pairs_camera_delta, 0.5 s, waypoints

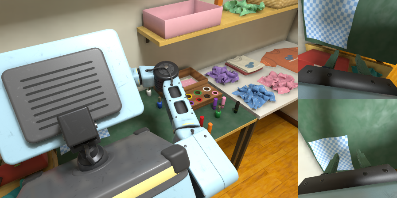R -239 99 886, 0 69 72, 46 64 -61, 53. L -395 158 830, 0 69 73, 46 65 -61, 52. Base. Camera 762, -7 -78 -63

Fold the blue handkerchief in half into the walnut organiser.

R: position x=+0 y=+0 z=+0 | L: position x=+0 y=+0 z=+0 rotation rx=-0.1 ry=+0.0 rz=+0.0 | base forward=+0 left=+17 turn_left=+0.0
